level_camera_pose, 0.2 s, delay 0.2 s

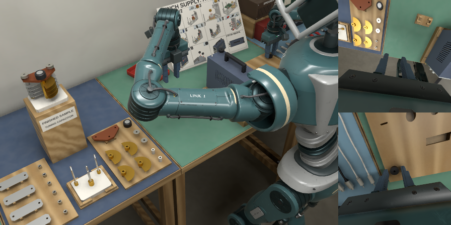R 436 978 1479, 0 100 0, -82 0 -57, 34. L -25 730 991, 0 100 0, 82 0 57, 34. Base. Camera 1001, -3 67 74, 100 4 0
R609744620500600500418500443034 L494682498500600500582500557034 B500500500

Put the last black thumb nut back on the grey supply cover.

R609747620500600500418500443034
